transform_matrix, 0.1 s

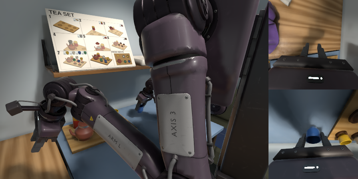R 446 -291 78, 41 -7 -91, 15 99 -1, 50. L 413 346 190, 45 24 -86, 87 -34 36, 30. Base. Camera -45 486 502, 55 -78 -31, -81 -59 5
right matrix: -0.898 0.155 0.411 0.446 0.138 0.988 -0.071 -0.291 -0.417 -0.007 -0.909 0.078; gripper: 0.050
left matrix: 0.208 0.867 0.453 0.413 0.908 -0.343 0.239 0.346 0.362 0.362 -0.859 0.190; gripper: 0.030
base: 0.000 0.000 0.000

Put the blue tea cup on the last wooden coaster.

right matrix: -0.908 0.024 0.418 0.446 0.021 1.000 -0.012 -0.237 -0.418 -0.002 -0.908 0.078; gripper: 0.044
left matrix: 0.208 0.867 0.453 0.414 0.908 -0.343 0.239 0.346 0.362 0.362 -0.859 0.190
